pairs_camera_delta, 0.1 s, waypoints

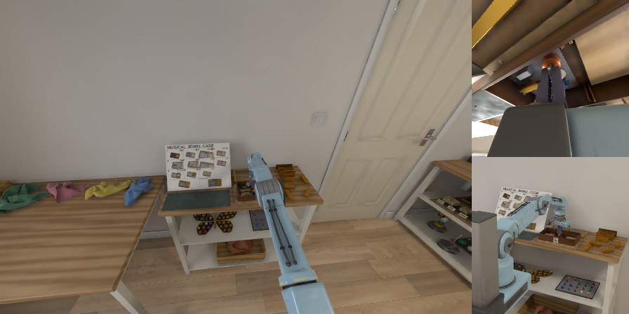R 113 178 1022, 0 82 57, 97 13 -19, 3. Base. Camera 1535, 0 -85 -52

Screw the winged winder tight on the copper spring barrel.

position x=-1 y=+1 z=-1 rotation rx=+0.0 ry=+12.8 rz=+9.0 grip=-3 | base forward=+0 left=+0 turn_left=+0.0
